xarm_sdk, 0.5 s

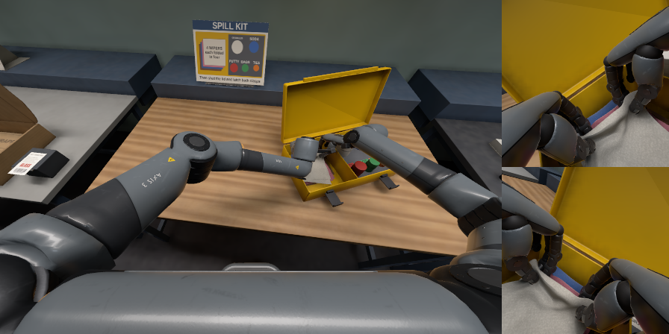R 610 -317 64, -10 21 -97, 93 37 -2, 0, tips 17 39 123, 24 56 125, 6 55 124, -14 42 57. L 585 -226 64, 1 -22 -98, -100 -8 1, 0, tips 18 -39 122, 24 -58 125, 6 -55 124, -14 -42 57. Base. Head 0 55. Camera 122 0 656, 57 0 -82, 0 -100 0
right.set_servo_cartesian([610.1, -317.4, 64.0, -178.9, -13.5, 111.6])
right.set_gripper_position(0)
right.move_thumb(17.4, 39.3, 122.6)
right.move_index(24.3, 56.4, 124.8)
right.move_middle(5.6, 54.8, 123.7)
right.move_ring(-13.5, 42.4, 56.6)
left.set_servo_cartesian([585.3, -226.0, 63.7, 179.6, -12.8, -85.3])
left.set_gripper_position(4)
left.move_thumb(18.1, -39.4, 122.5)
left.move_index(24.5, -57.8, 124.6)
left.move_middle(5.6, -55.1, 123.6)
left.move_ring(-13.5, -42.3, 56.8)
base.move(0.0, 0.0, 0.0)
head.move(0.1, 55.1)

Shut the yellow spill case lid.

right.set_servo_cartesian([608.4, -319.6, 68.1, -178.9, -13.3, 111.5])
right.set_gripper_position(210)
right.move_thumb(16.5, 26.7, 123.4)
right.move_index(25.4, 66.8, 124.3)
right.move_middle(5.6, 67.0, 124.6)
right.move_ring(-13.2, 40.5, 66.4)
left.set_servo_cartesian([583.4, -225.0, 71.2, 179.7, -12.7, -85.2])
left.set_gripper_position(210)
left.move_thumb(17.0, -26.3, 123.3)
left.move_index(25.6, -66.6, 124.1)
left.move_middle(5.6, -66.7, 124.5)
left.move_ring(-13.3, -40.4, 66.4)
